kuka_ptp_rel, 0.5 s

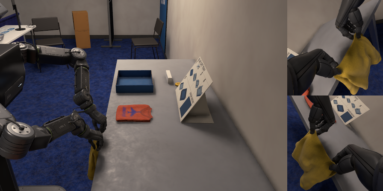R joints 70 42 -102 110 30 -51 66, 490 -87 33, 1 0 -100, 90 43 0, 1, tips 14 31 105, 18 45 106, 8 45 106, -11 38 102, -23 40 92. L joints 77 31 -111 106 30 -52 78, 490 35 33, 0 0 -100, -91 42 0, 0, tips 15 -32 105, 19 -45 106, 7 -44 106, -10 -38 102, -23 -40 92. Torso joints 745. Base. Camera 694 -1042 808, 2 89 -46, 100 -2 1

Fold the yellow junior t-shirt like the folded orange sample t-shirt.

R: PTP_REL {A1 0.96, A2 -2.09, A3 0.42, A4 -5.53, A5 3.55, A6 2.70, A7 -3.33}
R: GRIP(0.0)
L: PTP_REL {A1 0.75, A2 -1.62, A3 0.12, A4 -5.44, A5 3.29, A6 3.39, A7 -3.15}
